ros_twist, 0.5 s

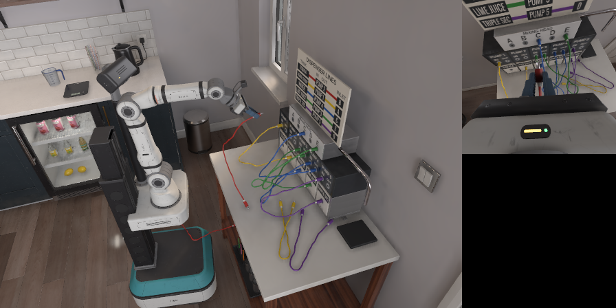R 542 -22 1222, 74 4 -67, 5 -100 0, 14. Base. Camera 333 -1244 1997, 6 78 -63, 99 -12 -6

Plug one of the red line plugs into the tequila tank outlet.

twist: {linear: {x: 0.020, y: 0.174, z: -0.164}, angular: {x: -0.01, y: 0.13, z: 0.30}}
gripper: {position: 0.000}
cmd_vel: {linear: {x: 0.000, y: 0.000}, angular: {z: 0.000}}
